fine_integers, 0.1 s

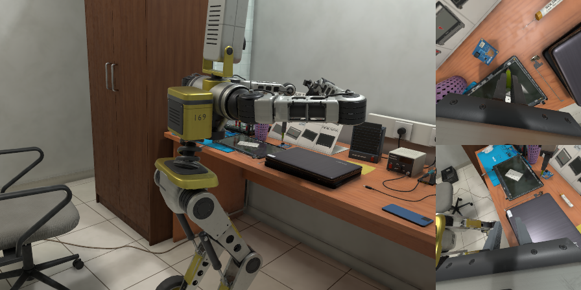R 379 -54 997, 0 71 -71, 100 0 0, 30. L 585 240 860, -1 2 -100, -62 -78 -2, 10. Base. Camera -632 -1185 1320, 48 83 -29, 87 -49 4
37884,-5441,99714,-17577,-17605,-7250,2991,58484,24049,86026,-29449,10308,217,1021,0,0,0

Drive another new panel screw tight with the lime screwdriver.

37881,-5446,99713,-17576,-17606,-7251,2990,58480,24047,85627,-29445,10305,207,20,-3,2,0
